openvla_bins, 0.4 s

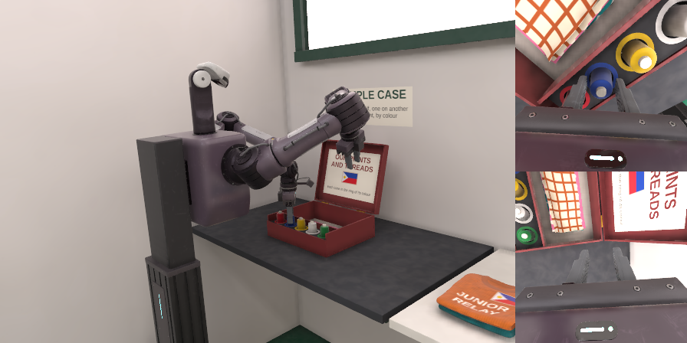R 355 -34 1591, 24 74 62, 68 -59 44, 36. L 134 191 1745, 7 97 21, -13 22 -97, 42. Base. Camera 653, -8 -97 -21

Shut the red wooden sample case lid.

125 100 122 128 128 128 82 125 100 122 128 128 128 97 128 128 128
